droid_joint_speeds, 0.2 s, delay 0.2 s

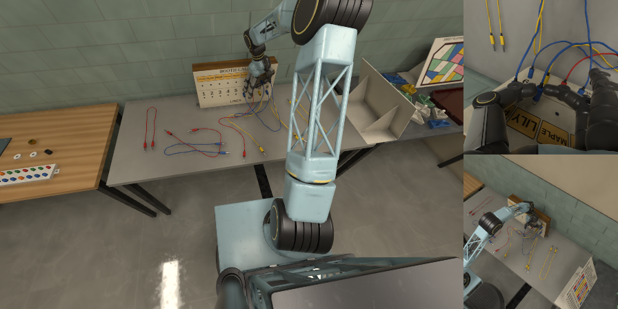R joints 13 40 17 83 -33 57 -88, 844 -110 164, 8 -28 -95, -25 92 -30, 9, tips 0 -18 156, 30 99 175, 0 14 160, -30 98 175. Torso joints 494. Base. Camera 8 193 781, 52 -8 -85, -14 -99 0

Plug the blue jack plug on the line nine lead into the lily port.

[-0.01, -0.13, -0.08, 0.28, -0.08, -0.41, 0.29, 0.93, 0.000, -0.006, 0.002, 0.000, 0.000, 0.000, 0.000, 0.009, -0.002, 0.000, 0.000, 0.000, 0.000, 0.000, 0.000, 0.00]
